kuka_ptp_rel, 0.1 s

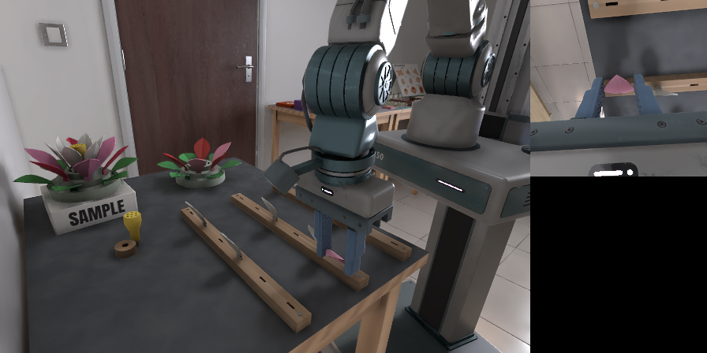R joints -22 41 6 106 -4 39 15, 482 220 835, -10 -3 -99, 28 -96 0, 37. Torso joints 513. Base. Camera 700 497 1080, -35 -86 -37, -93 36 2

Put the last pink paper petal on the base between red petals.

PTP_REL {A1 0.22, A2 -1.28, A3 0.15, A4 0.10, A5 0.13, A6 1.18, A7 -0.18}
GRIP(36.6)
